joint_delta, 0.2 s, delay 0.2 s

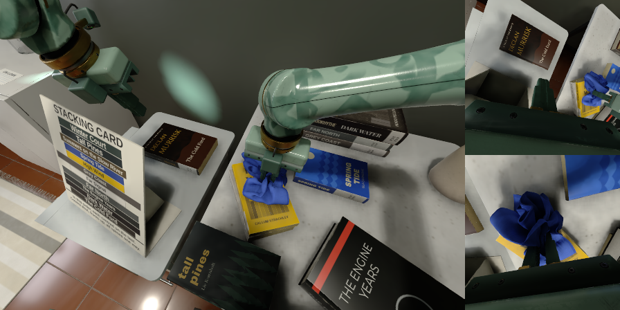R joints 122 18 -109 109 123 -85 126, 468 -35 821, 2 0 -100, -22 -98 0, 11. L joints 132 66 -99 124 124 -91 84, 506 249 944, 29 -20 -93, -4 -98 20, 0. Torso joints 167. Base. Head 9 52. Camera 223 12 1191, 61 9 -78, 15 -99 0

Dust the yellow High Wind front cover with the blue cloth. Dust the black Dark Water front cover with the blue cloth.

R540534479698456545639495 B500500500
